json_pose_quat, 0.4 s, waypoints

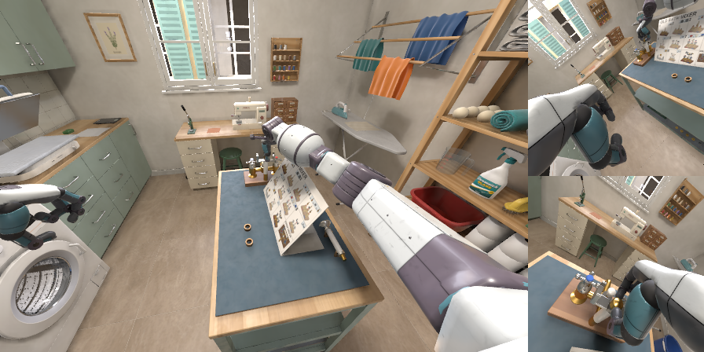R 982 -192 190, -1 0 -100, 99 -12 -1, 8, tips 24 36 133, 26 76 135, 9 54 85. L 483 421 344, -1 0 -100, -95 30 1, 17, tips 24 -32 133, 25 -85 135, 8 -54 93. Base. Camera 125 -16 707, 79 -15 -59, -18 -98 0
{"right": {"position": [0.982, -0.192, 0.190], "rotation": [0.001, -0.747, -0.665, 0.002], "gripper": 0.008, "thumb": [0.024, 0.036, 0.133], "index": [0.026, 0.076, 0.135], "middle": [0.009, 0.054, 0.085]}, "left": {"position": [0.483, 0.421, 0.344], "rotation": [0.003, 0.590, -0.808, -0.001], "gripper": 0.017, "thumb": [0.024, -0.032, 0.133], "index": [0.025, -0.085, 0.135], "middle": [0.008, -0.054, 0.093]}, "base": [0.000, 0.000, 0.000]}

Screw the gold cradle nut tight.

{"right": {"position": [0.980, -0.191, 0.190], "rotation": [0.000, -0.847, -0.532, 0.003], "gripper": 0.000, "thumb": [0.025, 0.048, 0.128], "index": [0.029, 0.063, 0.129], "middle": [0.009, 0.054, 0.079]}, "left": {"position": [0.483, 0.421, 0.343], "thumb": [0.024, -0.033, 0.133], "middle": [0.009, -0.054, 0.092]}, "base": [0.000, 0.000, -0.001]}
